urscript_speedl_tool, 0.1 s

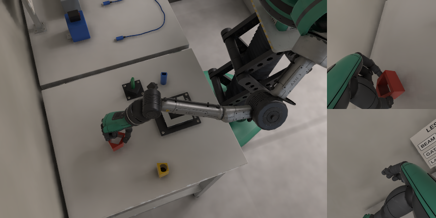R -73 477 744, -4 20 -98, -100 1 5, 96, tips 15 -12 123, 21 106 124, 4 106 125, -13 107 122, -28 104 102. L -120 871 303, -9 93 -35, 97 0 -23, 29, tips 15 -16 124, 15 -75 125, 6 -44 64, -9 -41 57, -21 -40 52. Base. Camera 929, 4 91 42, 100 -4 0

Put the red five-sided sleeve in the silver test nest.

speedl(in_tool([0.000, 0.000, 0.000, 0.00, 0.00, 0.00]), a=5) # right
rq_move(0) # right
set_thumb([0.000, 0.000, 0.000]) # right
set_index([0.000, 0.000, 0.000]) # right
set_middle([0.000, 0.000, 0.000]) # right
set_ring([0.000, 0.000, 0.000]) # right
set_little([0.000, 0.000, 0.000]) # right
speedl(in_tool([0.064, 0.063, -0.049, 0.40, 0.03, 1.06]), a=5) # left
rq_move(218) # left
set_thumb([0.000, 0.000, 0.000]) # left
set_index([0.000, 0.000, 0.000]) # left
set_middle([0.000, 0.000, 0.000]) # left
set_ring([0.000, 0.000, 0.000]) # left
set_little([0.000, 0.000, 0.000]) # left
set_base([0.000, 0.000, 0.00])
